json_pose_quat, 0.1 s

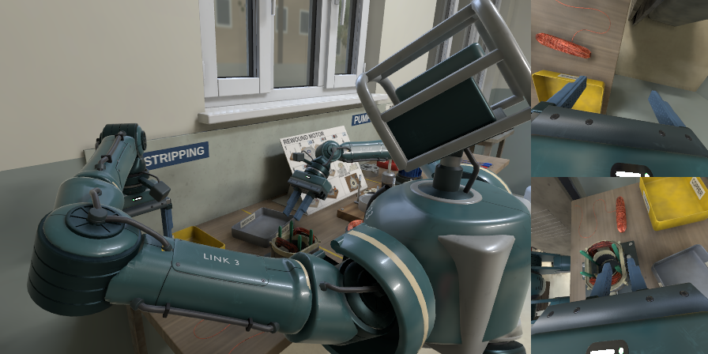R 411 -66 138, -1 71 -70, 100 2 1, 28. L 449 342 189, 0 0 -100, 0 100 0, 110. Base. Camera -125 542 521, 69 -65 -32, -69 -73 0
{"right": {"position": [0.411, -0.066, 0.138], "rotation": [0.273, -0.645, -0.659, -0.275], "gripper": 0.028}, "left": {"position": [0.449, 0.342, 0.189], "rotation": [0.000, 0.001, -1.000, 0.000], "gripper": 0.110}, "base": [0.000, 0.000, 0.000]}

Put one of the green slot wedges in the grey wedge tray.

{"right": {"position": [0.411, -0.066, 0.131], "rotation": [0.272, -0.653, -0.650, -0.276]}}
